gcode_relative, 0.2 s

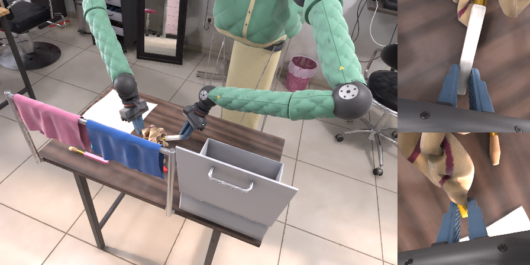R 723 -73 794, 0 34 -94, 100 1 1, 12. L 618 75 787, 45 -21 -87, -42 -91 0, 15. Camera 1330 587 1653, -62 -38 -69, -60 80 10

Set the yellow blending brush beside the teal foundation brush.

T1 G91 G1 X9.1 Y-1.6 Z6.1 A-2.6 B0.0 C5.2 S0.0
T2 G91 G1 X0.0 Y0.1 Z0.0 A0.0 B0.0 C0.0 S8.2
